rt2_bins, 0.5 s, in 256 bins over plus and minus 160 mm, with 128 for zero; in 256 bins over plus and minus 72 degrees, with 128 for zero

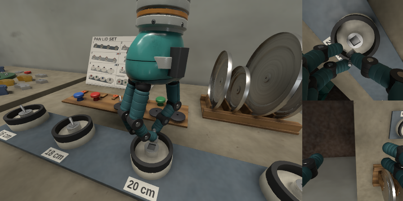R 308 -422 338, 0 1 -100, -1 100 1, 80, tips 0 -49 145, 12 48 147, -12 48 147. L 335 70 96, -7 3 -100, 78 -62 -8, 4, tips 0 6 141, 12 -21 147, -12 -10 144. Base. Head 18 29. Camera 194 28 235, 83 27 -48, 31 -95 0

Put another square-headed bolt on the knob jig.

0 128 128 128 128 128 128 93 128 128 128 128 128 128 128 128 128 132 131 119 128 130 123 251 128 128 128 128 128 128 128 128 128 128 128 128 128 128
